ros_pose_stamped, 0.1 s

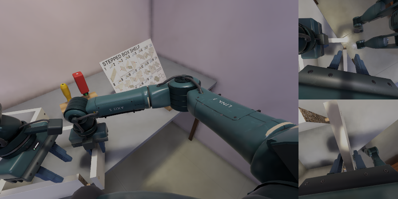R 424 53 86, -4 0 -100, -15 -99 1, 34. L 327 121 213, -10 -25 -96, -92 39 -1, 40. Base. Head -22 42. Camera 107 -31 581, 69 -28 -67, -37 -93 0
right_pose: {position: {x: 0.4245, y: 0.0527, z: 0.0865}, orientation: {x: 0.997, y: -0.077, z: -0.022, w: 0.002}}
right_gripper: {position: 0.0337}
left_pose: {position: {x: 0.3268, y: 0.1211, z: 0.2130}, orientation: {x: 0.546, y: -0.827, z: 0.078, w: 0.112}}
left_gripper: {position: 0.0398}
base: {forward: 0.0000, left: 0.0000, turn_left: 0.000}
head: {pan: -0.382, tilt: 0.733}

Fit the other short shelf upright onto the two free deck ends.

right_pose: {position: {x: 0.4191, y: 0.0524, z: 0.0701}, orientation: {x: 0.996, y: -0.077, z: -0.040, w: 0.001}}
left_pose: {position: {x: 0.3267, y: 0.1211, z: 0.2130}, orientation: {x: 0.546, y: -0.827, z: 0.078, w: 0.113}}
base: {forward: 0.0000, left: -0.0002, turn_left: 0.000}
